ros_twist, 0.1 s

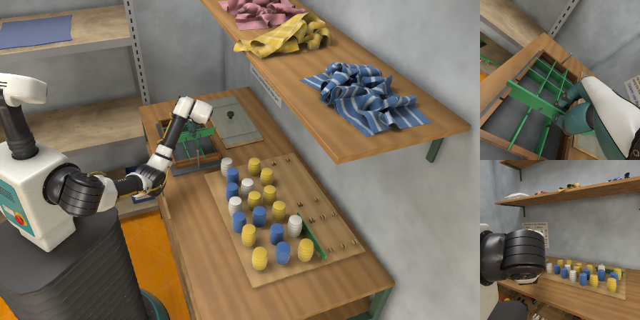R 633 -77 129, 6 8 -100, 62 78 10, 0, tips 15 39 124, 23 51 126, 7 52 125, -10 41 58, -20 38 54. Base. Camera -374 -944 1116, 64 40 -65, 53 -85 0

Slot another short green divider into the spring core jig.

twist: {linear: {x: -0.006, y: 0.000, z: -0.103}, angular: {x: 0.00, y: 0.00, z: 0.00}}
gripper: {position: 0.000}
thumb: {thumb_x: 0.000, thumb_y: 0.000, thumb_z: 0.000}
index: {index_x: 0.000, index_y: 0.000, index_z: 0.000}
middle: {middle_x: 0.000, middle_y: 0.000, middle_z: 0.000}
ring: {ring_x: 0.000, ring_y: 0.000, ring_z: 0.000}
little: {little_x: 0.000, little_y: 0.000, little_z: 0.000}
cmd_vel: {linear: {x: 0.000, y: 0.000}, angular: {z: 0.00}}
